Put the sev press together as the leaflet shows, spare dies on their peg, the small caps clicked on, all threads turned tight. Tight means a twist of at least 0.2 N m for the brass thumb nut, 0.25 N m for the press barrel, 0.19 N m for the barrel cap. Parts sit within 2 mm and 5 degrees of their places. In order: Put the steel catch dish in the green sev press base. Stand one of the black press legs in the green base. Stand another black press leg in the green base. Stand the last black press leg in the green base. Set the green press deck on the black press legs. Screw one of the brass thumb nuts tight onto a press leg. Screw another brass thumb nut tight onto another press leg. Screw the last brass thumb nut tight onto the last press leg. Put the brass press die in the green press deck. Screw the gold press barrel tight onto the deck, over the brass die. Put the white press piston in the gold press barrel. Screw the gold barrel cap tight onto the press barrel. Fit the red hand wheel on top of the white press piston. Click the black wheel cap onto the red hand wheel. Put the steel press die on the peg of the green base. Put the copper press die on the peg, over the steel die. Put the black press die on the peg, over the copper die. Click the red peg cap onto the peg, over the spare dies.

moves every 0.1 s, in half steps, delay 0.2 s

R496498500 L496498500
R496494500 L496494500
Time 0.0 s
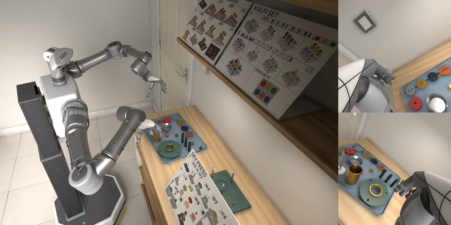C536 R474715480500600500586500551103t509490633i525612635m507613635r489613631e422688390 L482701571500600500414500448104t509510633i525388635m506387635r489387631e409650630

R498486500e502488500 L496486500e502492498
R498476502e502474500 L498476502e502480498
R496464502e502464500 L498466502e502468498
R496454500e502458500 L496456502e502460498
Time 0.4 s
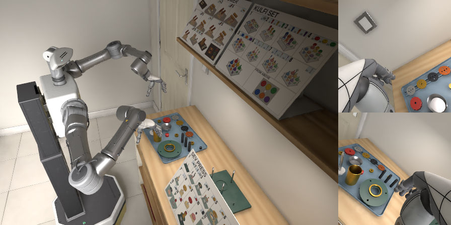C536 R474713480500600500586500551103t509490633i525612635m507613635r489613631e422688390 L482699571500600500414500449104t509510633i525388635m506387635r489387631e409649630

R496444500e504452502 L496444500e502454496
R496446500e504452502 L496444500e502454496
R496452500e502454502 L496452500e502458496
R498460500e502458500 L496460502e502462498
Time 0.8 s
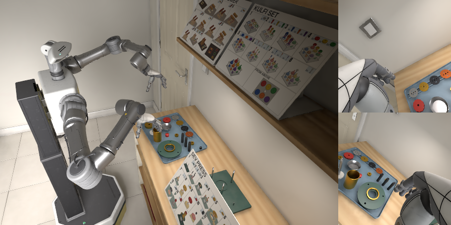C536 R474704480500600500586500551103t509490633i525612635m507613635r489613631e422679390 L482689571500600500414500449104t509510633i525388635m506387635r489387631e409641630

R498462502e502460500 L496462502e502464498
R496462502e502462500 L498462500e502464498
R496456500e502460500 L496458500e502462496
R496460500e502462500 L496460500e502466498
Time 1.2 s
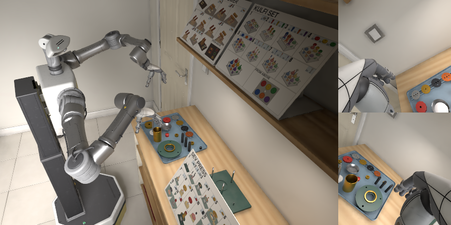C536 R474696480500600500586500551103t509490633i525612635m507613635r489613631e422671390 L482681571500600500414500448104t509510633i525388635m506387635r489387631e409632630

R496460500e502462500 L496460500e502466498
R496464502e500464500 L496464500e504466498
R496456500e502456500 L496456502e502460498
R496460500e500458500 L496460502e502462498
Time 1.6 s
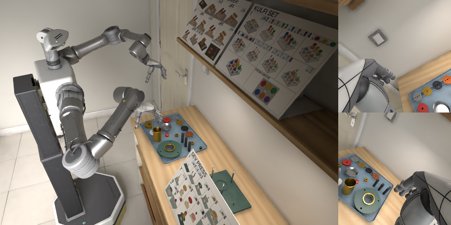C536 R474688480500600500586500551103t509490633i525612635m507613635r489613631e422663390 L482673571500600500414500448104t509510633i525388635m506387635r489387631e409625629

R496458500e502460500 L496458502e502464498
R496460502e502462502 L496462500e504466498
R496456502e502456500 L498458500e504460498
R496454500e500452500 L496454500e504456496
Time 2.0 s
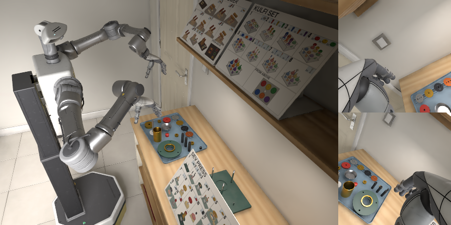C536 R474679480500600500586500551103t509490633i525612635m507613635r489613631e422655390 L482665571500600500414500448104t509510633i525388635m506387635r489387631e409617630

R496450500e500452500 L496450500e502454496
R496452500e502454500 L496452500e502458498
R496458500e502456500 L496458502e502460498
R498468500e500462500 L496466502e504466498
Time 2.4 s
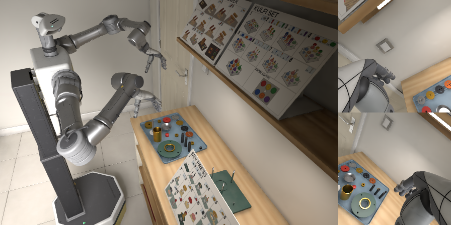C536 R474670480500600500586500551103t509490633i525612635m507613635r489613631e422646390 L482656571500600500414500448104t509510633i525388635m506387635r489387631e409607630

R496478502e500472500 L496478502e504476498
hold
hold
R498496500 L496496500
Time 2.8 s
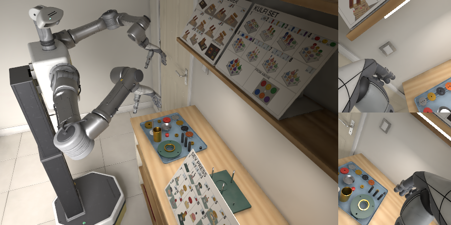C536 R474665481500600500586500552103t509490633i525612635m507613635r489613631e422638390 L482650571500600500414500448104t509510633i525388635m506387635r489387631e409600630

hold
L496496500
hold
B500495505
B499487513
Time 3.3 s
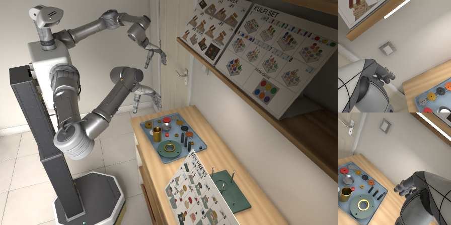C536 R474665480500600500586500551103t509490633i525612635m507613635r489613631e422638390 L482650571500600500414500448104t509510633i525388635m506387635r489387631e409600630

B499478524
B499469533
B499460541
B499453548
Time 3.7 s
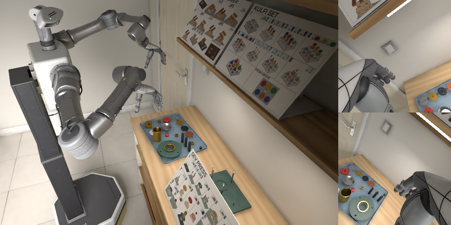C536 R477664482500600500584500554103t509490633i525612635m507613635r489613631e428638389 L482650573500600500416500446104t509510633i525388635m506387635r489387631e408600628

B499449554
B499445559
B499442561
B500441562
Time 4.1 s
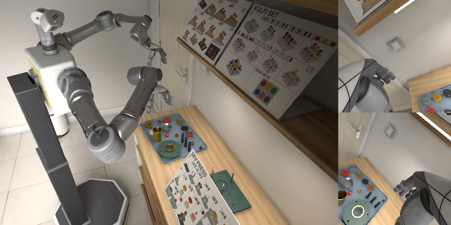C536 R491665484500600500576500565103t509490633i525612635m507613635r489613631e454638386 L484650574500600500424500435104t509510633i525388635m506387635r489387631e402600620

B500442560
B499444558
B499449554
B499455548
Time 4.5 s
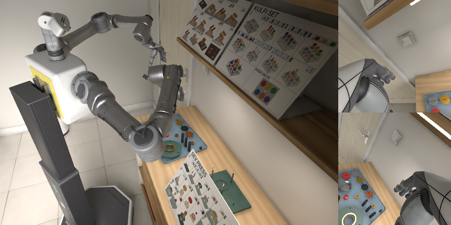C536 R508665491500600500564500577103t509490633i525612635m507613635r489613631e489638388 L485650579500600500437500423104t509510633i525388635m506387635r489387631e397600610

B499462540
B499469533
B499479523
B499488512
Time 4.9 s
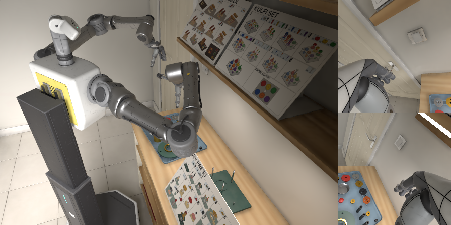C536 R521665498500600500552500585103t509490633i525612635m507613635r489613631e516637394 L486650582500600500448500415104t509510633i525388635m506387635r489387631e393600601

hold
hold
hold
hold
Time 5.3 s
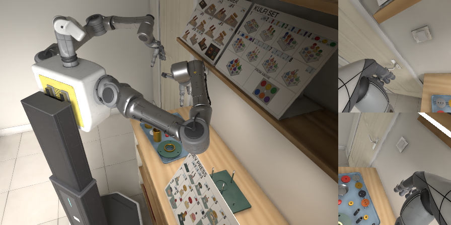C536 R524665501500600500548500588103t509490633i525612635m507613635r489613631e525637397 L485650583500600500452500412104t509510633i525388635m506387635r489387631e392600598

hold
hold
hold
hold
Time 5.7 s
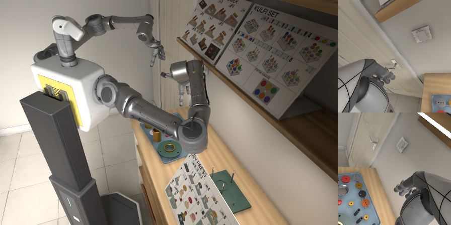C536 R524664501500600500548500588103t509490633i525612635m507613635r489613631e524638396 L485650583500600500452500412104t509510633i525388635m506387635r489387631e393600597

hold
hold
hold
Re504522509
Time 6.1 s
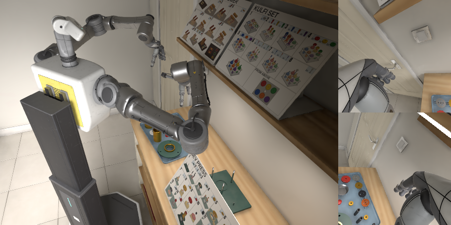C536 R524665501500600500548500588103t509490633i525612635m507613635r489613631e524638396 L485650583500600500452500412104t509510633i525388635m506387635r489387631e393600597

Re508552518
Re510564528
Re510564532
Re508554532
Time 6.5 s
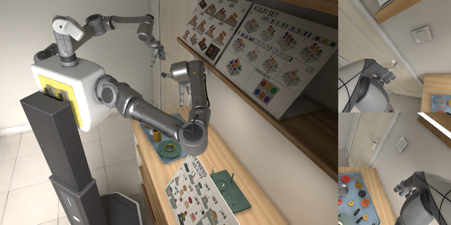C536 R524665501500600500548500587103t509490633i525612635m507613635r489613631e525643398 L485650583500600500452500412104t509510633i525388635m506387635r489387631e393600597

hold
hold
hold
hold
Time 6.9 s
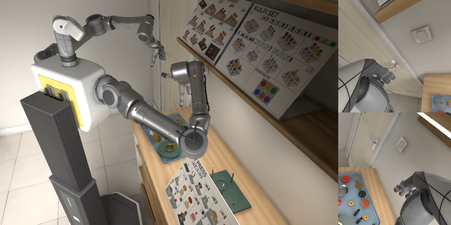C536 R524665501500600500548500587103t509490633i525612635m507613635r489613631e526653403 L485650583500600500452500412104t509510633i525388635m506387635r489387631e393600597

Rr500498500
Rr499474500
Ri501500500r499442481
Rr500437454
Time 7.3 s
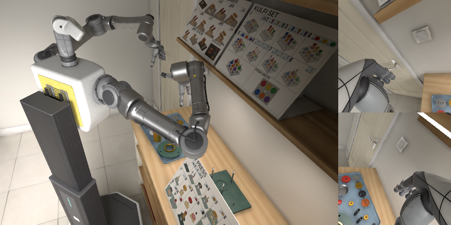C536 R524665501500600500548500588103t509490633i525612635m507613635r489611631e526653403 L485650583500600500452500412104t509510633i525388635m506387635r489387631e393600597

Rr501462446
Rr502487464
hold
Rr501500493
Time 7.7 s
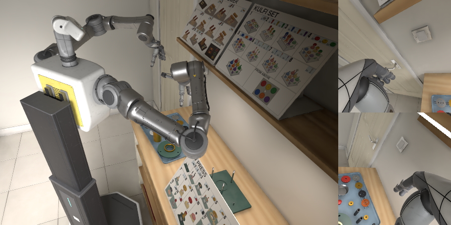C536 R524665501500600500548500588103t509490633i526612635m507613635r488544582e526653403 L485650583500600500452500412104t509510633i525388635m506387635r489387631e393600597

R494502503500502500500t501504501i500498501m500498500 L494498503
R487514520500508500500t501507501i500494501m500494500 L480498516500496500500
R478530541500518500500i500491500m500491500 L464498533500490500500
R470546565500526500500t501504500i500493499m500495500e544458558 L450498551500486500500
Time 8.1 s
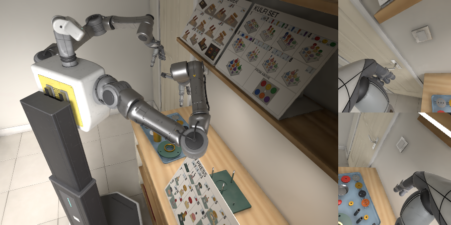C536 R524665502499600500549500587103t509492634i526611635m507612635r490544572e526653403 L485650584500600500452500412104t509510633i525388635m506387635r489387631e393600597

R462558579501532498500t501503500m500495500e555460593 L443498560500486500500
R462564584501536498500t501503500i500501499e556496625 L441498564500486500500
R463566582503536499500i500498500e542548643 L442500562500484500500
R463568582503534499500t500511501i500494501m500494500r500500498e527570648 L444498558500484500500
